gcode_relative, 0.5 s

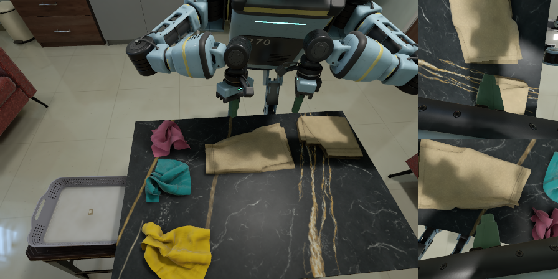R 440 -136 916, 17 4 -99, 61 -79 7, 0. L 412 74 932, 21 1 -98, -97 16 -21, 0. Base. Camera 956 -174 1471, -58 -5 -81, -10 100 1

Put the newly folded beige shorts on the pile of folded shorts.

T1 G91 G1 X-8.1 Y4.3 Z-5.7 A1.7 B-2.4 C-5.4 S14.1
T2 G91 G1 X35.1 Y1.3 Z-7.7 A-0.9 B5.3 C-10.3 S14.0
